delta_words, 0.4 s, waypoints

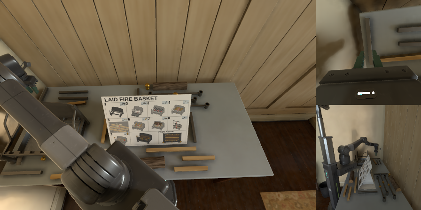R -775 719 579, -12 99 -1, 99 12 4, 24. Base. Camera 810, 0 83 55, 100 0 0

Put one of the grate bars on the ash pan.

R left 3 down 74 near 2 ccw 1 B500500500
